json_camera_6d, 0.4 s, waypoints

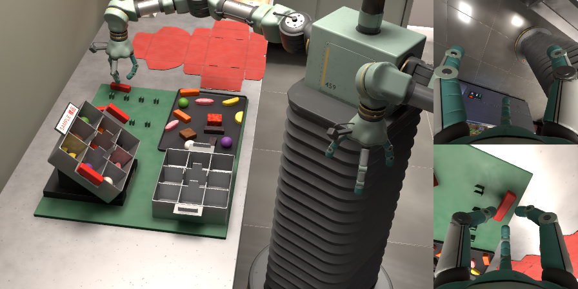R -336 -239 2317, -4 81 59, 30 -55 78, 38, tips 0 -27 146, 23 13 146, -23 13 146. L 335 55 1554, -4 81 59, -76 -41 51, 142, tips 0 82 147, 71 -41 147, -71 -41 147. Base. Camera 1259, 4 -81 -59
{"right": {"position": [-0.336, -0.239, 2.317], "rotation": [-0.953, -0.209, 0.218, 0.299, -0.555, 0.776], "gripper": 0.038, "thumb": [0.000, -0.027, 0.146], "index": [0.023, 0.013, 0.146], "middle": [-0.023, 0.013, 0.146]}, "left": {"position": [0.335, 0.055, 1.554], "rotation": [-0.653, 0.426, -0.626, -0.756, -0.413, 0.508], "gripper": 0.142, "thumb": [0.000, 0.082, 0.147], "index": [0.071, -0.041, 0.147], "middle": [-0.071, -0.041, 0.147]}, "base": [0.000, 0.000, 0.000]}

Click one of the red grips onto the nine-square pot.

{"right": {"position": [-0.338, -0.211, 2.338], "rotation": [-0.956, -0.209, 0.207, 0.291, -0.554, 0.780], "gripper": 0.037, "thumb": [0.000, -0.026, 0.146], "index": [0.023, 0.013, 0.147], "middle": [-0.024, 0.013, 0.146]}, "left": {"position": [0.335, 0.054, 1.554], "rotation": [-0.653, 0.425, -0.627, -0.756, -0.414, 0.507], "gripper": 0.142, "thumb": [0.000, 0.082, 0.147], "index": [0.071, -0.041, 0.147], "middle": [-0.071, -0.041, 0.147]}, "base": [0.000, 0.000, 0.000]}
